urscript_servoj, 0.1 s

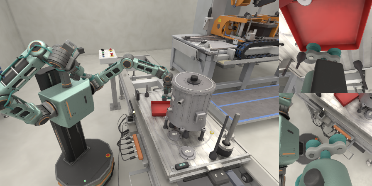R joints 151 33 89 87 65 -67 85, 386 -75 488, -1 66 -75, 99 13 11, 40. L joints 133 15 -23 68 -15 -63 -93, 621 484 130, 0 0 -100, -98 -18 0, 40. Torso joints 524. Camera 994 -561 830, -45 73 -51, 86 52 -1
servoj([2.6327, 0.5791, 1.5453, 1.5249, 1.1376, -1.1694, 1.4838]) # right
rq_move(0) # right
servoj([2.3282, 0.2628, -0.3966, 1.1812, -0.2600, -1.1030, -1.6165]) # left
rq_move(0) # left
set_torso([0.524])

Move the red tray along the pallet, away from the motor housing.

servoj([2.6468, 0.5681, 1.5300, 1.5039, 1.1409, -1.1851, 1.4729]) # right
servoj([2.3352, 0.2627, -0.3966, 1.1751, -0.2601, -1.1153, -1.6161]) # left
set_torso([0.499])
